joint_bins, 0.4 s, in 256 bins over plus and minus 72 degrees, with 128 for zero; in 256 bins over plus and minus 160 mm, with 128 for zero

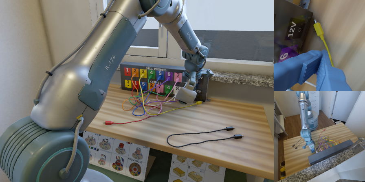R joints -1 42 86 17 32 -126, 737 49 54, 34 16 -93, -85 -38 -37, 0. Torso joints 67. Base. Camera -60 -317 460, 68 61 -40, 66 -75 -3

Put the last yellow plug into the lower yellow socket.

128 129 128 129 127 126 0 128 128 128 128
